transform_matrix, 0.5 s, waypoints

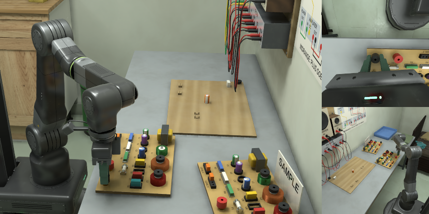R 356 -401 39, -1 0 -100, -11 99 0, 25. Base. Camera 565 -1333 735, -6 89 -46, 100 7 1
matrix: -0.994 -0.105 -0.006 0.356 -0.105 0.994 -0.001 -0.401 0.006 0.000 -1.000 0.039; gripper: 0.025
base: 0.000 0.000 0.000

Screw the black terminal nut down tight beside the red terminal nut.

matrix: -0.860 0.511 -0.006 0.357 0.511 0.860 0.004 -0.401 0.008 0.000 -1.000 0.039; gripper: 0.040
